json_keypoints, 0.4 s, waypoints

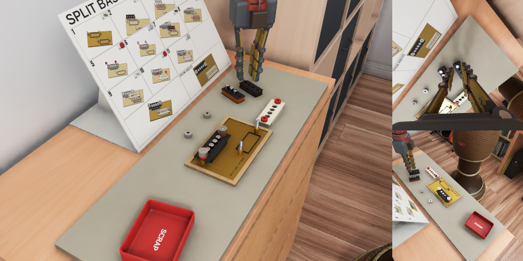R 648 -31 844, -1 0 -100, -84 -55 1, 20. Camera 481 785 1335, 26 -73 -63, -94 -34 0
{"arm": {"points": [648.9, -31.5, 964.4, 664.8, -20.1, 844.3, 630.9, -42.2, 844.5]}}

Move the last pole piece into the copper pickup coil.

{"arm": {"points": [647.9, -32.9, 949.7, 659.1, -24.6, 829.7, 636.0, -39.6, 829.7]}}
